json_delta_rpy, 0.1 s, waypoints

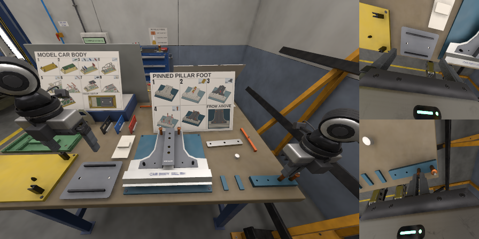R 322 -356 70, 0 0 -100, 2 -100 0, 5. L 350 310 166, 0 0 -100, 0 -100 0, 110. Base. Head 0 39. Camera 126 0 453, 78 0 -63, 0 -100 0

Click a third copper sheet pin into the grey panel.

{"right": {"position": {"x": 0.0, "y": 3.0, "z": 38.3}, "rotation": {"roll": 0.1, "pitch": -0.4, "yaw": 0.3}, "grip": 0.00}, "left": {"position": {"x": -0.2, "y": -0.5, "z": -0.6}, "rotation": {"roll": -0.1, "pitch": -0.1, "yaw": 0.0}}, "base": {"forward": -0.1, "left": 0.0, "turn_left": -0.1}, "head": {"pan": -0.3, "tilt": -0.2}}
